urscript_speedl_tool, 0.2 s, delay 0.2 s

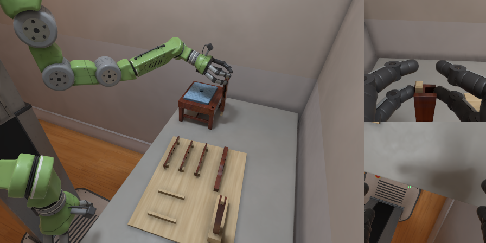R -284 606 263, 1 100 1, -5 1 -100, 126, tips 18 -74 147, 18 74 147, -18 74 147, -18 -74 147. L 195 466 857, 87 34 -35, -37 0 -93, 19, tips 18 19 144, 18 -16 144, -18 -19 146, -18 19 146. Base. Camera 735, 0 64 77, 100 0 0

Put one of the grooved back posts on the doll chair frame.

speedl(in_tool([0.000, 0.000, 0.000, 0.00, 0.00, 0.00]), a=5) # right
rq_move(0) # right
set_thumb([0.000, 0.000, 0.000]) # right
set_index([0.000, 0.000, 0.000]) # right
set_middle([0.000, 0.000, 0.000]) # right
set_ring([0.000, 0.000, 0.000]) # right
speedl(in_tool([0.107, -0.112, -0.033, -0.01, 0.02, 0.01]), a=5) # left
rq_move(255) # left
set_thumb([0.000, 0.018, 0.014]) # left
set_index([0.000, -0.024, 0.024]) # left
set_middle([0.000, -0.010, 0.012]) # left
set_ring([0.000, 0.012, 0.012]) # left
set_base([0.000, 0.000, 0.00])
